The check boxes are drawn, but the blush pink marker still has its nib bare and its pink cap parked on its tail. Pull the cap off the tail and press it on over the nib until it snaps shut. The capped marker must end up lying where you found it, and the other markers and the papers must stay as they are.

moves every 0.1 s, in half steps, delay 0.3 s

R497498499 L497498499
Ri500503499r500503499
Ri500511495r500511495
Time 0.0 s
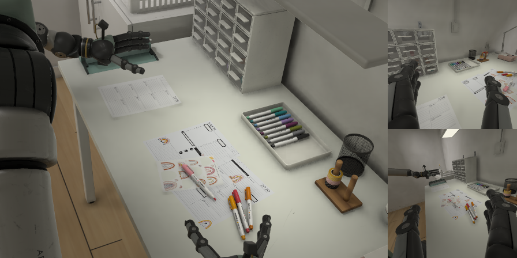C541 R529685391493507599599507507126t500425645i523574647m500574647r477574647e468641298 L473686550600507498498509400126t500576645i523426647m500426647r477426647e347654501

Ri500517491r500517491
Ri500521487r500521487
Ri500516489r500516489
Ri500511492r500511492
Ri500507495r500507495
hold
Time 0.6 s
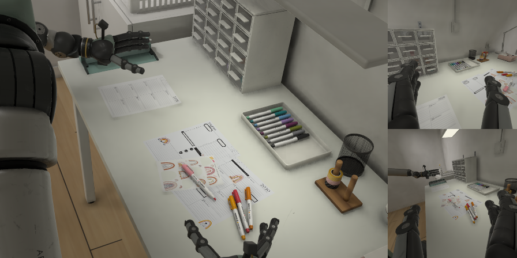C541 R529685391493507599599507507126t500425645i523593637m500574647r477593637e468641298 L473686550600507498498508400126t500576645i523426647m500426647r477426647e347654501

Ri500502498r500502498
R497500508499500498500t500504500m500496500 L500498496507502501500
R494504518494500496500t500507500m500493500 L502498490515506505500
R492506532489500494500t500510500m500490500 L506496484526510506500
R489510541486498493500t500511500m500490500 L509494479535514507500
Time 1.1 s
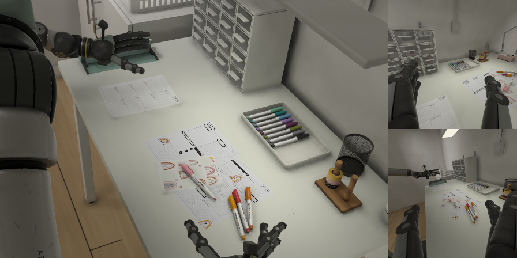C541 R529685391493507599599507507126t500425645i523601630m500574647r477601630e468641298 L473686549600507498498509400126t500576645i523426647m500426647r477426647e347654501

R486512554480498489500t500509500m500490500 L513494473544520507500
R484516565471496484500t500508499m500490499 L517492467552524511500
R484518570468494481500t500506499m500489499 L518492464556526509500
R486518569466494482500t500506500m500489500 L515492463555530507500
R484518565464494482500t500507500m500489498 L516492465552530506500
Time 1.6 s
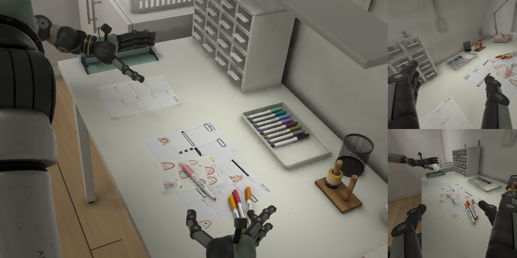C541 R527688403492522597600501508102t500438646i523598633m500558647r477598633e468644300 L476685544598515489483540410126t500576645i523426647m500426647r477426647e346650507

R483518563464492481500t500508500m500489494 L515492468549530503500
R484518561464490481500t500509500m500489489 L515492468546530500500
R485518558462490481500t500509499m500490487 L515494470544530501500
R486518560463488483500t500509496m500490490 L515492468543532499500
R486518560463486485500t500509492m500490494 L515492468542532497500
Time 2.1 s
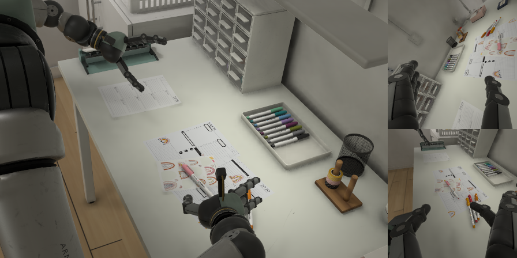C541 R523695422492553584598488517075t500447645i523598633m500540643r477598633e476647306 L481684534592529474461576448126t500576645i523426647m500426647r477426647e347640521

R486520560463486485500t500509490m500490498 L515494470542534497500
R485522563463486485500t500509487m500490499 L515492468542536496500
R484522565464484487500t500509490m500495500e576494618 L514492466543538493500
R484524570462484488500t500509494m500495500e583474626 L516492465544540492500
R486528569465484489500t500507498e576462635 L518492464542544491500
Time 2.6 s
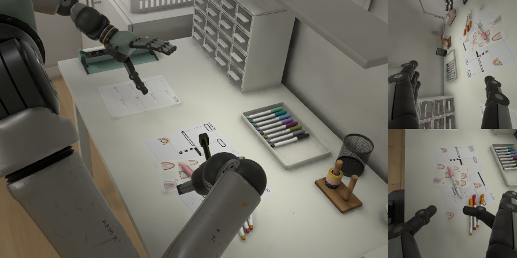C541 R520701438493580560593483533045t500462637i523598633m500525630r477598633e493652326 L485683525582541461454589496126t500576645i523426647m500426647r477426647e353632533

R483530572466484491500t500506500e562456643 L519490462543548489500
R482528571468486492500t500506501e544452642 L519490462540546487500
R483526563475488493500t500506500e527452625 L518492464536544487500
R484526555483490496500t500505500e514460600 L515492468530540488500
R486522545493496499500t500504500e507470573 L512492471524536490500
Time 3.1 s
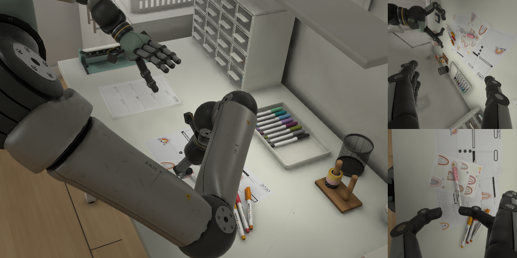C541 R516710458495596529585488552027t500473629i523598633m500518630r477598633e513646361 L490681515569552449473583548126t500576645i523426647m500426647r477426647e365626542

R489518537497500499500t500500499i500504496m500497499r500504496e503476553 L511494474520530491500
R493516529t500503498i500502498m500493497r500502498e502480540 L510494478516524491500
R492512523t500499500i500505496m500500501r500505496e499486529 L506496482512520493500
R494508516t500502500i500504496m500502501r500504496 L504496488509514496500
R497502508t500501501 L501496493504508498500
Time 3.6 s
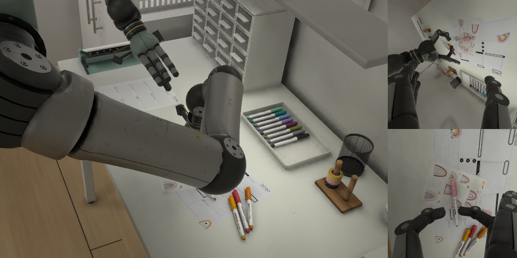C541 R514716470497598518582493557021t500479629i523598633m500518630r477598633e517636385 L493680508557558442500571571126t500576645i523426647m500426647r477426647e377628545

R498500501i500504496r500504496
Ri500504496m500501500r500504496 L498498496500500500500
Ri500506494r500506494
Ri500504496r500504496
hold
L498498496
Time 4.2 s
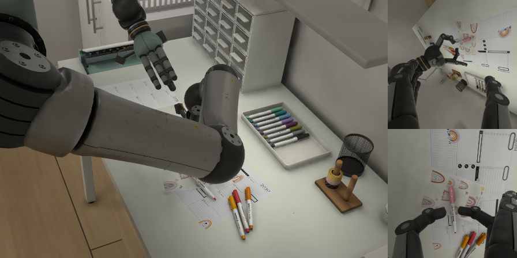C541 R513719475497598518582492557020t500480629i523598633m500518630r477598633e516634390 L494680506552560440511566575126t500576645i523426647m500426647r477426647e382629546

R498496496 L498498494
R498496494i500507494r500507494
hold
Ri500504496r500504496
R499498498i500501499r500501499
hold
Ri500503497r500503497 Li500495498r500495498
Ri500503497r500503497 Li500485492r500485492
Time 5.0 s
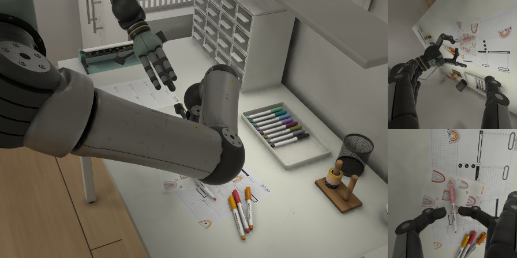C541 R513718474497598518582492557020t500480629i523603629m500518630r477603629e517635389 L494680506552560440511566575126t500576645i523426647m500426647r477426647e381629546

Li500483491r500483491
Li500478486r500478486
Li500484489r500484489
hold
Li500495496r500495496
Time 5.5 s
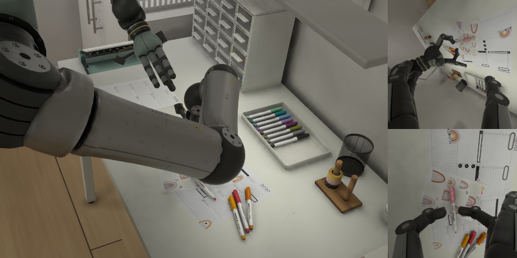C541 R513718474497598518582492557020t500480629i523601631m500518630r477601631e517635389 L494680506552560440511566575126t500576645i523414641m500426647r477414641e381629546

hold
R500500496 Lt500498500m500502500
R506506489499498498500 Lt500494500m500506500
R514512481496498495500 Lt500491500m500509500
R520522476490500491500 Lt500490500m500510500
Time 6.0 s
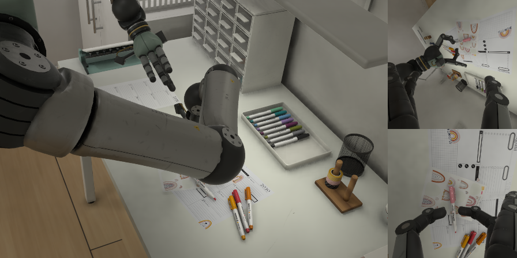C541 R513718474497598518582492557020t500480629i523601631m500518630r477601631e517634389 L494680506552560440511566575126t500576645i523397629m500426647r477397629e381629546

R523530473485500489500 Lt500490500m500510500
R520538476485500489500 Lt500492500m500510500
R516540480487500490500 Lt500493500m500511500
R507534486 Lt500494500m500511500
R503522492 Lt500494499m500511500
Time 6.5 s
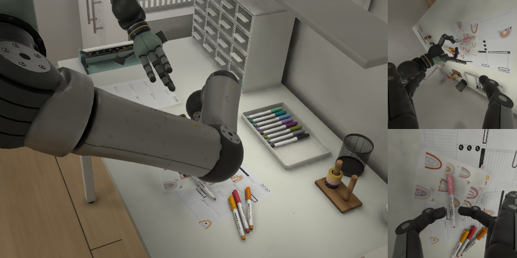C541 R518725469503600509581492558020t500480629i523601631m500518630r477601631e516635391 L494680506552560440511566575105t500563646i523397629m500440647r477397629e381629546

R499510498499498498500 Lt500493499m500511500
Lt500492499m500511500
Lt500492500m500512500
Lt500491500m500512500
Lt500491500m500511500
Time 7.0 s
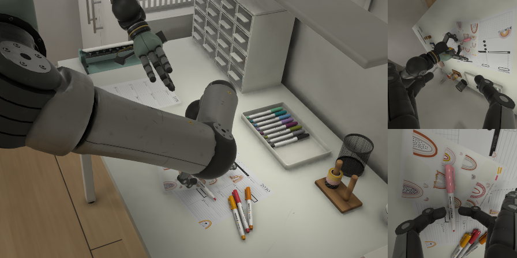C541 R520732467506600504580492559020t500480629i523601631m500518630r477601631e514636394 L494680506552560440511566575079t500554645i523397629m500456647r477397629e381629546

Lt500491500m500505500
Lt500491500m500504500
R498500496 Lt500490500
R498504496 Lt500489500
R499508498 Lt500497500i500501501m500506499r500501501
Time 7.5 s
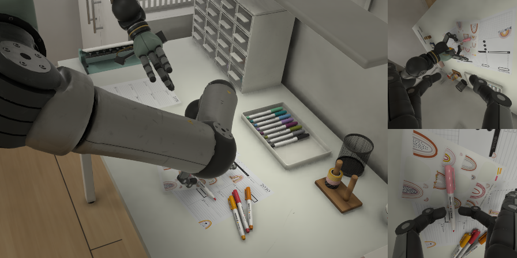C541 R520732467507600504580492559020t500480629i523601631m500518630r477601631e514636394 L494680506552560440511566575054t500542645i523397629m500470647r477397629e381629546

R499508498 Lt500492498i500503503m500515496r500503503
R499506498 Lt500498500i500501500m500499500r500501500
R499508498 Lt500497500i500499499r500499499
R498508496 Li500498498r500498498
R498506496
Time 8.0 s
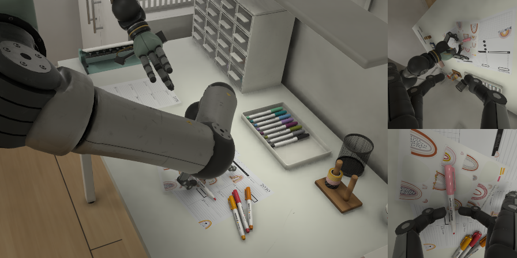C541 R520733467507600504580492559020t500480629i523601631m500518630r477601631e513637394 L494680506552560440511566575034t500532645i523399630m500480645r477399630e381629546

R499504498
R499498498
hold
hold
hold
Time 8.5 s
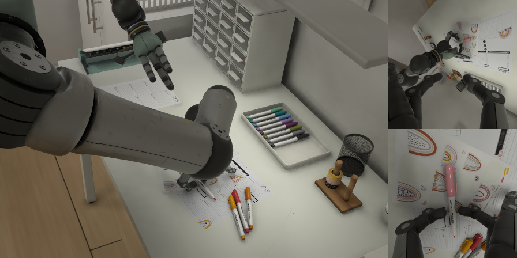C541 R520735467506600504580492559020t500480628i523601631m500518630r477601631e512637395 L494680506552560440511566575040t500530645i523397629m500472647r477397629e381629546

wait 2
Rt500501500i500502498m500499500r500502498
Rt500504500m500496500
Rt500505500m500495500
Rm500495500
Rt500504500m500495500
